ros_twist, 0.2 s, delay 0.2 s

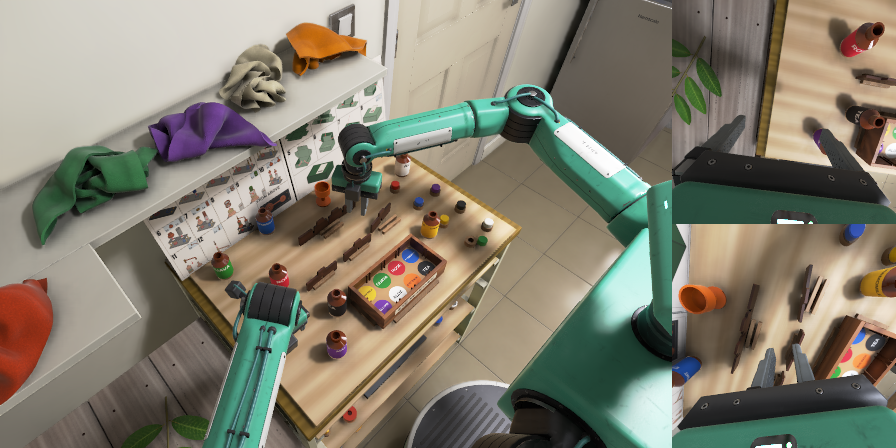R 657 -27 128, -1 0 -100, -86 -51 1, 26. L 502 343 151, 17 0 -98, 0 -100 0, 110. Base. Camera 163 466 953, 47 -40 -79, -68 -74 -3

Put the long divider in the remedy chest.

right_twist: {linear: {x: 0.133, y: 0.052, z: -0.069}, angular: {x: -0.02, y: 0.03, z: -0.98}}
right_gripper: {position: 0.026}
left_twist: {linear: {x: 0.000, y: 0.000, z: 0.000}, angular: {x: 0.00, y: 0.00, z: 0.00}}
left_gripper: {position: 0.110}
cmd_vel: {linear: {x: 0.000, y: 0.000}, angular: {z: 0.00}}
